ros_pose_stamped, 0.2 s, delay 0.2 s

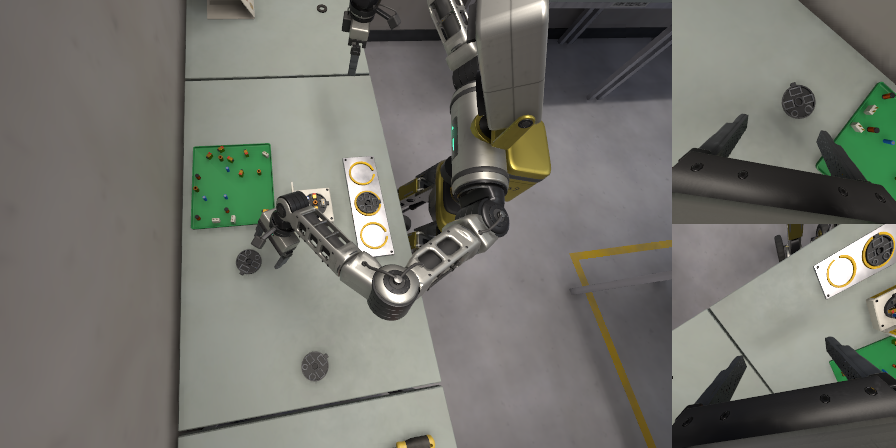R 392 -248 299, 0 0 -100, 0 100 0, 110. L 548 304 114, 30 28 -91, 67 -74 0, 96. Base. Camera 423 519 953, -6 -35 -93, -99 -12 10
right_pose: {position: {x: 0.3919, y: -0.2477, z: 0.2990}, orientation: {x: 0.001, y: 1.000, z: 0.001, w: 0.001}}
right_gripper: {position: 0.1100}
left_pose: {position: {x: 0.5484, y: 0.3035, z: 0.1136}, orientation: {x: -0.913, y: -0.350, z: -0.195, w: 0.076}}
left_gripper: {position: 0.0960}
base: {forward: 0.0000, left: 0.0000, turn_left: 0.000}

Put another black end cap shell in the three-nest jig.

right_pose: {position: {x: 0.3921, y: -0.2477, z: 0.2989}, orientation: {x: 0.001, y: 1.000, z: 0.001, w: 0.000}}
left_pose: {position: {x: 0.6075, y: 0.3189, z: 0.0526}, orientation: {x: -0.914, y: -0.345, z: -0.199, w: 0.075}}
